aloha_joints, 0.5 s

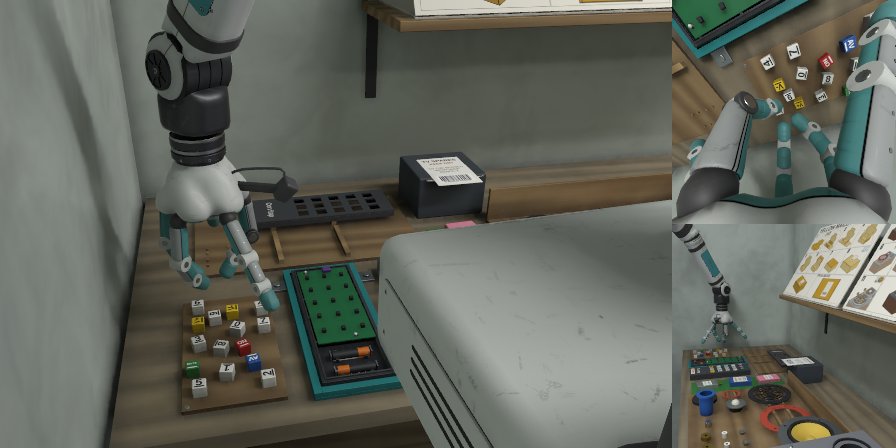R joints -33 45 98 0 37 -68, 521 305 896, 0 0 -100, -20 98 0, 19, tips 0 -17 145, 110 -36 132, 10 14 146, -10 15 145, -111 -36 131. Torso joints 762. Base. Camera -133 320 1289, 86 -23 -46, -25 -97 0
[-0.582, 0.790, 1.713, 0.005, 0.638, -1.193, 0.12, 0.000, -0.017, 0.145, 0.110, -0.036, 0.132, 0.010, 0.014, 0.146, -0.010, 0.015, 0.145, -0.111, -0.036, 0.131, 0.762, 0.000, 0.000, 0.000]

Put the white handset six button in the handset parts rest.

[-0.587, 0.908, 1.576, -0.004, 0.658, -0.969, 0.15, 0.000, -0.019, 0.147, 0.113, -0.037, 0.129, 0.012, 0.016, 0.147, -0.012, 0.016, 0.147, -0.113, -0.037, 0.130, 0.762, 0.000, 0.000, 0.000]
